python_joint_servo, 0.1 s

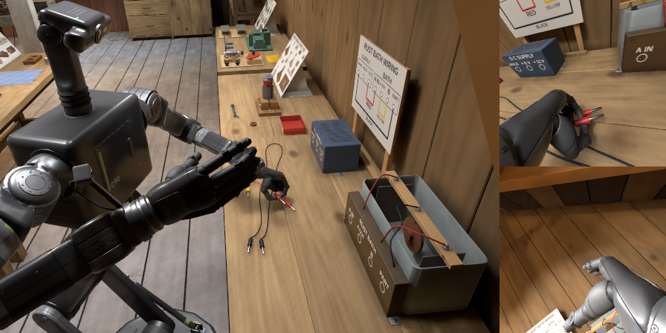R joints 51 83 -37 133 -34 -10 -160, 402 -178 523, 25 96 9, 86 -26 43, 96, tips 15 -12 123, 21 106 124, 4 106 125, -13 107 122, -28 104 102. L joints -4 52 -16 124 12 -73 96, 403 333 34, 28 -26 -92, -66 -75 1, 1, tips 18 -34 106, 19 -56 107, 6 -43 65, -10 -41 58, -21 -40 52. Torso joints 358. Base. Camera 596 -674 840, -23 80 -55, 97 26 -3
right.servo_j([0.887, 1.452, -0.649, 2.328, -0.597, -0.183, -2.790])
right.gripper.move(0.096)
right.move_thumb(0.015, -0.012, 0.123)
right.move_index(0.021, 0.106, 0.124)
right.move_middle(0.004, 0.106, 0.125)
right.move_ring(-0.013, 0.107, 0.122)
right.move_little(-0.028, 0.104, 0.102)
left.servo_j([-0.072, 0.910, -0.280, 2.165, 0.201, -1.282, 1.676])
left.gripper.move(0.001)
left.move_thumb(0.018, -0.034, 0.106)
left.move_index(0.019, -0.056, 0.107)
left.move_middle(0.006, -0.043, 0.065)
left.move_ring(-0.010, -0.041, 0.058)
left.move_little(-0.021, -0.040, 0.052)
torso.move(0.358)
base.move(0.000, 0.000, 0.000)

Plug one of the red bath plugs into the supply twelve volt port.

right.servo_j([0.887, 1.451, -0.650, 2.328, -0.595, -0.183, -2.791])
left.servo_j([-0.071, 0.927, -0.203, 2.183, 0.250, -1.371, 1.723])
left.gripper.move(0.000)
left.move_thumb(0.018, -0.043, 0.102)
left.move_index(0.021, -0.047, 0.103)
left.move_middle(0.007, -0.044, 0.063)
left.move_ring(-0.011, -0.042, 0.056)
left.move_little(-0.021, -0.041, 0.051)
